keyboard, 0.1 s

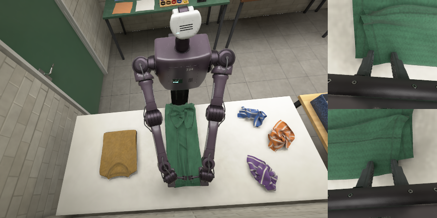R -46 1192 53, 0 100 0, 3 0 -100, 33. L 159 1191 59, 0 100 0, -3 0 100, 32. Base. Camera 2014, -8 89 45, 100 9 0

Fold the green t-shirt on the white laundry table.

-
